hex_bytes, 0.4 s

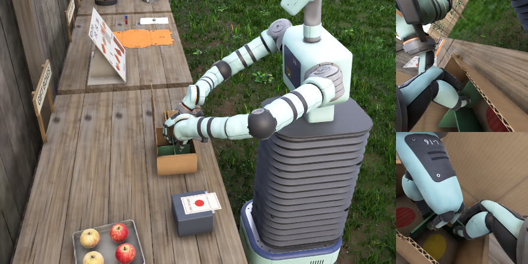R -92 962 1361, 1 98 -19, -98 -3 -20, 1, tips 13 33 105, 18 47 105, 3 46 105. L -59 963 1315, -15 99 7, 9 8 -99, 0, tips 12 -30 104, 18 -43 105, 3 -43 105. Base. Camera 1008, 0 56 83, 100 -1 0

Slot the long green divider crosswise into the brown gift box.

7FD8027F8800800800DA37FD7AC8038018518017FF8588018007FF806800800800DB77FF84F80380279B8017FF796802800800800
